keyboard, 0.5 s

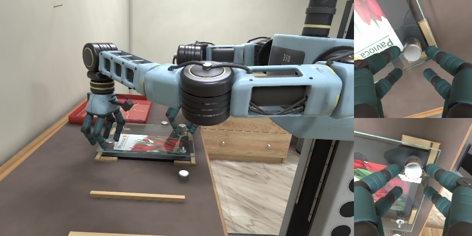R 41 303 726, 0 100 0, 98 0 22, 32, tips 19 -24 131, 19 24 131, -19 24 131, -19 -24 131. L -178 303 611, 0 100 0, -46 0 -89, 32, tips 19 24 131, 19 -24 131, -19 -24 131, -19 24 131. Base. Camera 1118, 2 35 94, 100 -7 0

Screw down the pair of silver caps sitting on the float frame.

R> d3 w2 q14 x13 thumb 0 3 0 index 0 -1 0 middle 0 -3 0 ring 0 3 0 L> a1 s4 q14 x14 thumb 0 -3 0 index 0 3 0 middle 0 3 0 ring 0 -3 0
